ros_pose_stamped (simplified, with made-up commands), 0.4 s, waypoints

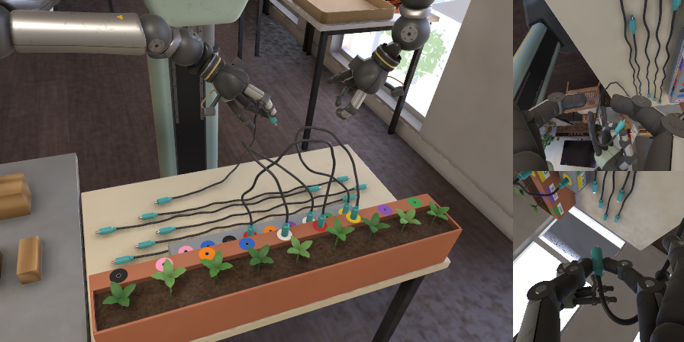R 436 72 214, 38 72 -58, -77 -11 -63, 7, tips 0 -14 144, 23 78 145, 0 11 146, -23 78 145. L 458 244 207, -22 -44 -87, 90 -45 -1, 24, tips 0 22 129, 23 -103 129, 0 -20 131, -23 -103 129. Base. Camera 1162 -278 711, -70 32 -64, 36 93 7
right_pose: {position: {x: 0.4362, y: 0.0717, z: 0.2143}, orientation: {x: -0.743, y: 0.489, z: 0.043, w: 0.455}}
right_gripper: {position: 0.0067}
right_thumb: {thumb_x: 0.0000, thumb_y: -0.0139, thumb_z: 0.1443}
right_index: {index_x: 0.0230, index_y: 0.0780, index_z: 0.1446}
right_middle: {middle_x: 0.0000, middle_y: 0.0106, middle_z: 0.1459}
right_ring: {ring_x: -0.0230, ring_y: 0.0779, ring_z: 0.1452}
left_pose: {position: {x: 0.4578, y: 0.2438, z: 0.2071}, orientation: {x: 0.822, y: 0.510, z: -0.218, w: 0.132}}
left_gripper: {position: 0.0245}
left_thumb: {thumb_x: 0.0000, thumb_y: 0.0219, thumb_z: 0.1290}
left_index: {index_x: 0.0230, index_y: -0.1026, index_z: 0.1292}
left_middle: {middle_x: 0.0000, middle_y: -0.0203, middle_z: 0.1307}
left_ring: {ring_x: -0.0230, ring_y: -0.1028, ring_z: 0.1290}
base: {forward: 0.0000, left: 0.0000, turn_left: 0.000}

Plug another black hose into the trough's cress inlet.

right_pose: {position: {x: 0.4680, y: 0.0137, z: 0.2322}, orientation: {x: -0.653, y: 0.651, z: 0.073, w: 0.380}}
right_gripper: {position: 0.0000}
right_thumb: {thumb_x: 0.0000, thumb_y: 0.0145, thumb_z: 0.1281}
right_index: {index_x: 0.0230, index_y: 0.0777, index_z: 0.1447}
right_middle: {middle_x: 0.0000, middle_y: -0.0301, middle_z: 0.1175}
right_ring: {ring_x: -0.0230, ring_y: 0.0771, ring_z: 0.1455}
left_pose: {position: {x: 0.4678, y: 0.2346, z: 0.2106}, orientation: {x: 0.700, y: 0.667, z: -0.186, w: 0.174}}
left_gripper: {position: 0.0244}
left_thumb: {thumb_x: 0.0000, thumb_y: 0.0223, thumb_z: 0.1290}
left_index: {index_x: 0.0230, index_y: -0.1019, index_z: 0.1290}
left_middle: {middle_x: 0.0000, middle_y: -0.0202, middle_z: 0.1308}
left_ring: {ring_x: -0.0230, ring_y: -0.1021, ring_z: 0.1290}
base: {forward: 0.0000, left: -0.0001, turn_left: 0.000}
